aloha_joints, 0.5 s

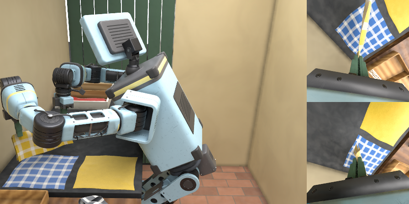R joints 126 -10 -76 81 91 -98 43, 418 158 997, 3 9 -100, -75 66 4, 2. L joints 128 51 -82 93 -84 103 -89, 541 312 996, -1 -1 -100, -75 66 0, 2. Torso joints 363. Base. Camera -158 1289 1569, 13 -92 -36, -99 -16 3
[2.238, 0.888, -1.438, 1.614, -1.459, 1.805, -1.552, 0.02, 2.194, -0.180, -1.332, 1.408, 1.597, -1.710, 0.757, 0.02, 0.363, 0.000, 0.000, 0.000]

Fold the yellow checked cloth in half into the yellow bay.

[2.239, 0.889, -1.438, 1.617, -1.460, 1.806, -1.550, 0.02, 2.195, -0.180, -1.332, 1.410, 1.596, -1.709, 0.758, 0.02, 0.363, -0.036, -0.063, -0.132]
